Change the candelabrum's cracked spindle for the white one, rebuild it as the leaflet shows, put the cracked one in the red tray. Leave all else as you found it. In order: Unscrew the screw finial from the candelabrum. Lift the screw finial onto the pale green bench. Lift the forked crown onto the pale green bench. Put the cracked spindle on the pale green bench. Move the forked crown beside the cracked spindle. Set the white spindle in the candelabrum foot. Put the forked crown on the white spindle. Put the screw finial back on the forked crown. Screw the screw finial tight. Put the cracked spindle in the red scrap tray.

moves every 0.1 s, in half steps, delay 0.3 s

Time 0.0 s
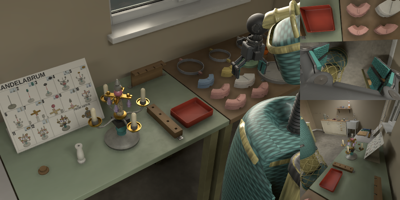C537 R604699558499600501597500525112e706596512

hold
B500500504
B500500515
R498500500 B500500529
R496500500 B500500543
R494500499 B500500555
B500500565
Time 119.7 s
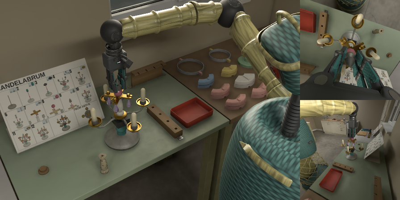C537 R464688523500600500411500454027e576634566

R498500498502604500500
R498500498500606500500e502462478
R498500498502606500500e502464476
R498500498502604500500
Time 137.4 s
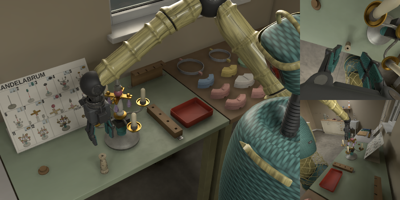C537 R449719476500600500583500556056e546605520

R500526498e490512501
R500516500
R500508502
R502504500
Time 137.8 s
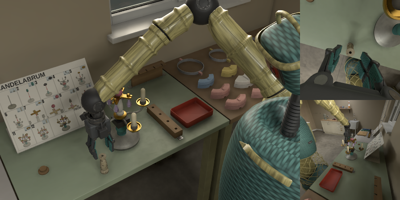C537 R449730474500600500583500556056e542608519

hold
R500500500
hold
hold
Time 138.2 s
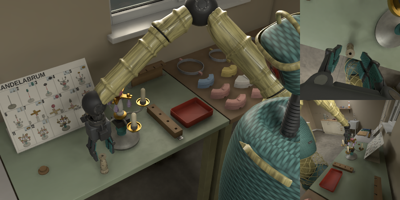C537 R449732474500600500583500556056e541610519

R500516500
R500532502
R498548502
R498554502e478526500
R500546502e482524502
R500532500e486516499
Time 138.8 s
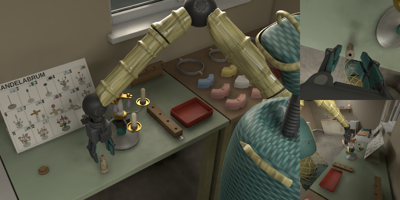C537 R449736475500600499583500556056e538612518

R502518498e492508497
R500510498e496506500
R500504500e498502500
Re498500500
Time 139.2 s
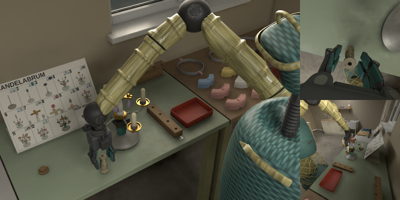C537 R449745475500600499583500556056e535616519

hold
R500500500502500500466
hold
R500500500500500500500
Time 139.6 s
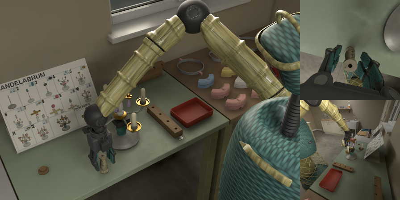C537 R449746475500600499583500556056e535616518

hold
hold
hold
R500482500500500500496
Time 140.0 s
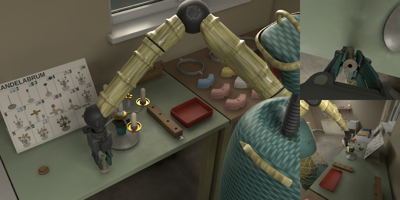C537 R449746475500600500583500556026e535616518

R500460500
R500434500e527472507
R502414500e535466509
R505394507e547456509
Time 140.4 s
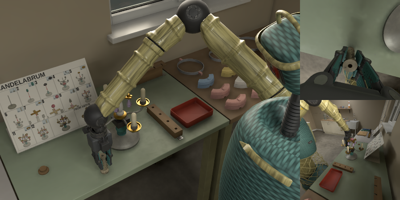C537 R449745475500600500583500556025e535615518

R511382511e555450509
R520376518e563450512
R528378525e569450517
R537384534e574454521
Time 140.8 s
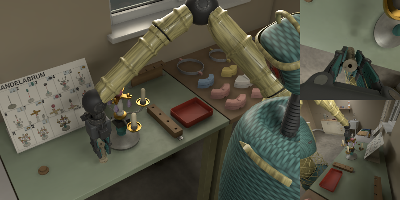C537 R450724476500600500583500556025e546605520

R546390543e580458526
R557400550e587464531
R565410559e593468533
R574424568e597474538
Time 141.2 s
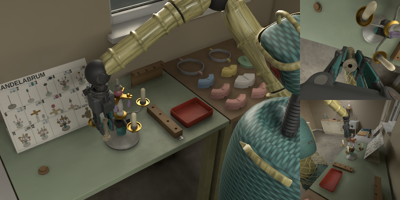C537 R455701481499600500583501556025e558596523

R581438576e602482542
R586454581e604490544
R592468583e606498547
R594482584e606506547
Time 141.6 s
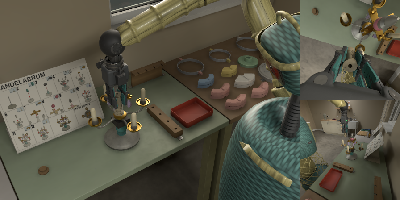C537 R469681493499600500583501556025e579589530

R594494586e606514547
R594508586e602520544
R594518586e600526544
R592530583e598534542
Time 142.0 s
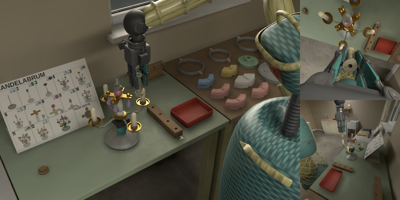C537 R491673513499600500583501556025e608589543

R590542583e595540539
R588552581e589544537
R585560577e585548536
R580570570e577554536
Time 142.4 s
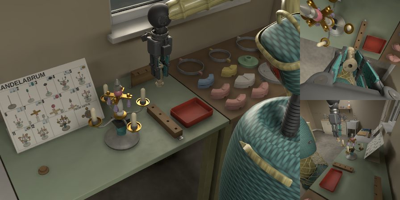C537 R511678531499600500583501556025e630597552

R574580566500500498500e569556533
R568592561e559558532
R561598554e549558529
R552606545e535556528
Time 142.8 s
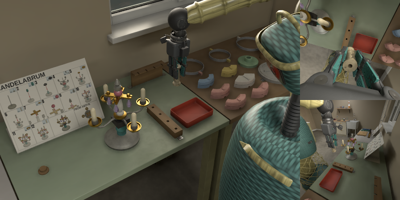C537 R529691547499600500583501556025e647608560

R541610536e523552528
R528602523e508542525
R517588514e496532520
R508564505e490524515
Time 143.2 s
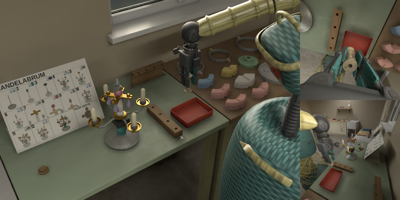C537 R540710558500600500583500556025e655618564

R504544500e491514509
R502526500
R500516498
R498508498
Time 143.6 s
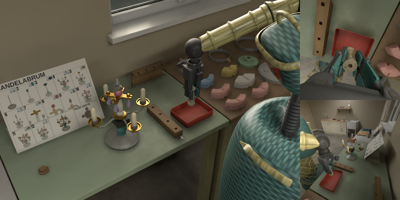C537 R544729561500600500583500556025e655625569

hold
R500500500
hold
hold
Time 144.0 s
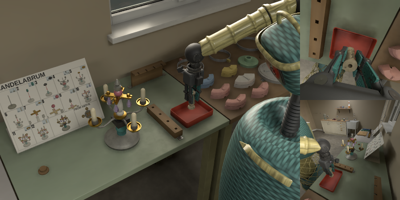C537 R544734561500600500583500556025e653626570

hold
hold
hold
R498498498
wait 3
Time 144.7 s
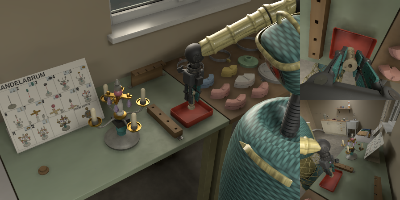C537 R544734562500600500583500556025e654626570

R500512498
R500526498
R500538500
R500542500e487518513
R500536498
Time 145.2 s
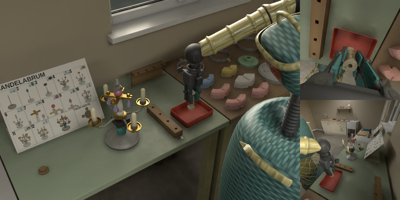C537 R544734561500600500583500556025e653626570

R500524498
R500514498
R500506500
R500502500
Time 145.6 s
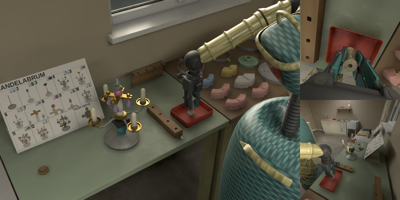C537 R544744561500600500583500556025e649629572

hold
hold
hold
R498502500
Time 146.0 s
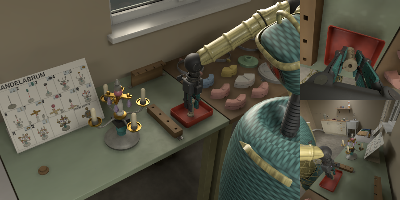C537 R544745561500600500583500556025e649629572

R498506500
R500500500
hold
hold
hold
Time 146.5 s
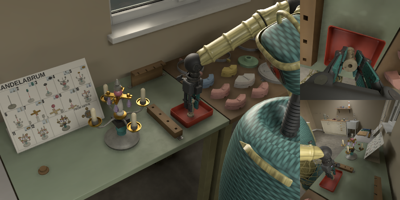C537 R544745561500600500583500556025e649629573

hold
hold
R498500498500500500531
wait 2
R500500500
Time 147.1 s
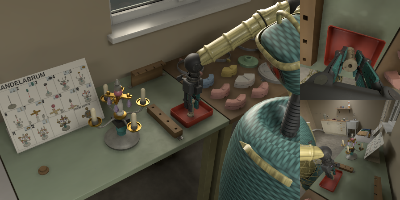C537 R544745561500600500583500556025e649629572

hold
hold
hold
R500488498
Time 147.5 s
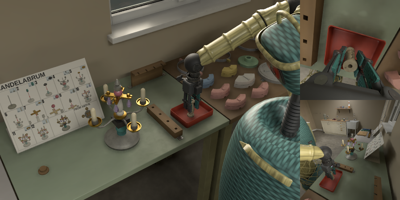C537 R544745561500600500583500556042e649629572

R500474500500500500533
R498450500
R498426500e528480485
R500418498e532480483
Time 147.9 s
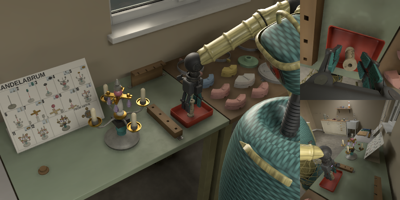C537 R544744561500600500583500556060e649629572

R500424498e526480482
R498442500e515484485
R498460500
R500476500
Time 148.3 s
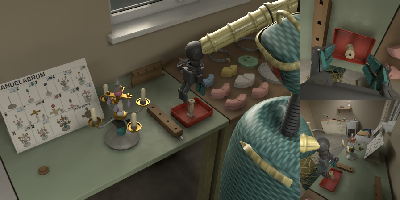C537 R544727561500600500583500556089e656624568

R500486500
R500494500
hold
hold
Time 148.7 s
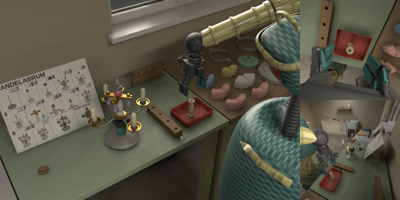C537 R544721561500600500583500556089e657622567

R498498498
hold
hold
R500500500
hold
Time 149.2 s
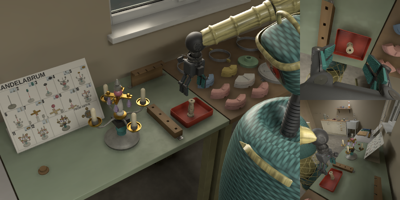C537 R544720561500600500583500556089e657622566

hold
hold
hold
hold
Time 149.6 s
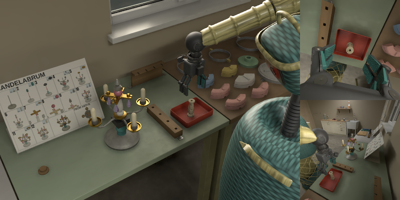C537 R544720561500600500583500556089e657622566

hold
hold
hold
hold
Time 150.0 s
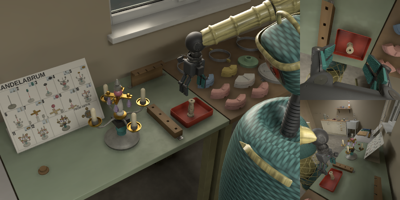C537 R544720561500600500583500556090e657622566

done
